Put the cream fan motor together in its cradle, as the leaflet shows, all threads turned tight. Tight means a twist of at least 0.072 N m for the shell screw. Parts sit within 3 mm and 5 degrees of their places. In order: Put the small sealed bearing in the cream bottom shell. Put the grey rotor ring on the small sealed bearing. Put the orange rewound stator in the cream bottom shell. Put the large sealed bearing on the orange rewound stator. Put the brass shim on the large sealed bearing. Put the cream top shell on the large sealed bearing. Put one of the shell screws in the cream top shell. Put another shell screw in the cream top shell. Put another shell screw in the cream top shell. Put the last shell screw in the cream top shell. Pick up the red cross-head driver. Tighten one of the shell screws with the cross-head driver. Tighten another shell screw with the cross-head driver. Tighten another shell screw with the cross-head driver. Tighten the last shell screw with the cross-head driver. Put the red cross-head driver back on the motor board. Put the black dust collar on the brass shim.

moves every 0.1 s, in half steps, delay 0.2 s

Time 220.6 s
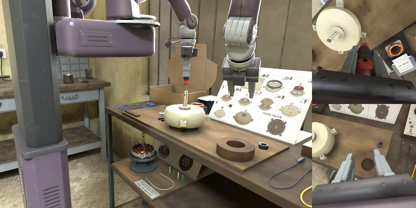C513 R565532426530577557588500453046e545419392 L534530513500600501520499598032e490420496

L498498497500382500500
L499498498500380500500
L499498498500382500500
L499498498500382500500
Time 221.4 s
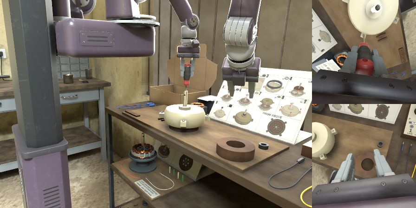C513 R565532426530577557588500453046e545419392 L535530512499600500400499500032e490420496

L498498501500380500500
L499498503500380500500
L499498503500390500500
L498504501500432500500
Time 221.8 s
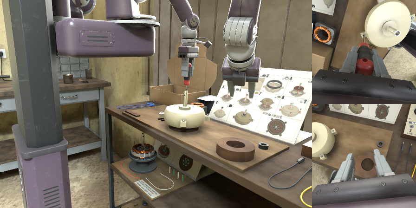C513 R565532426530577557588500453046e545419392 L536530512500600500445500416032e491420496

L498508501500482500500
L496506500502544499500
L496502498500592500500
L495502499500616500500
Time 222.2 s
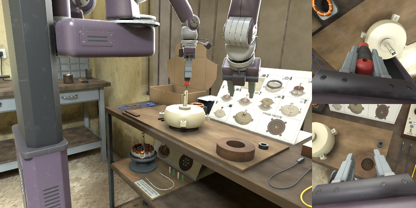C513 R565532426530577557588500453046e545419392 L536531512500600500493500400032e491421496

L495502499500622500500
L493502500500620500500
L493502500500618500500
L494502501500620500500
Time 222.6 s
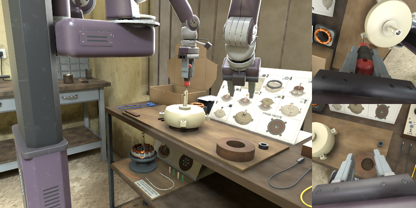C513 R565532426530577557588500453046e545419392 L536531512500600500425500433032e491421496

L494502501500620500500
L493502504500620500500
L493502504500620500500
L495502503503620501500
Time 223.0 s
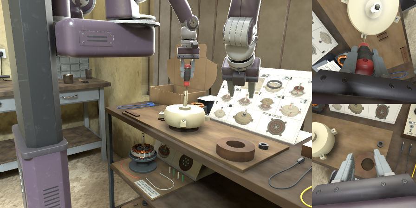C513 R565532426530577557588500453046e545419392 L535531511500600500401500515032e491421496

L495502503503620501500
L496502505502618499500
L497502507502618499500
L499502505502620499500
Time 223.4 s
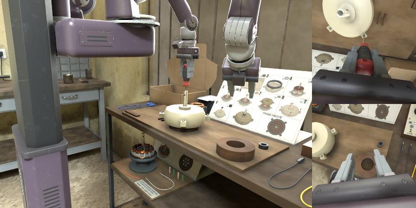C513 R565532426530577557588500453046e545419392 L535531512500600500440500580032e490421496

L499502505502620499500
L499502503502618499500
L499502503503620498500
L499502503502620499500
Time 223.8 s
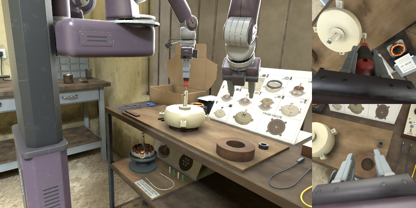C513 R565532426530577557588500453046e545419392 L534531513500600499523501597032e490421497

L499502503501620497500
L501502502501620497500
L501502502501610497500
L500502500501572497500
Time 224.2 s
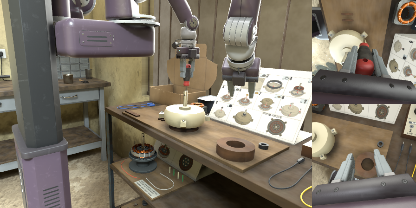C513 R565532426530577557588500453046e545419392 L535531513500600499594500534032e491421497

L498502501501528497500
hold
hold
L498496501
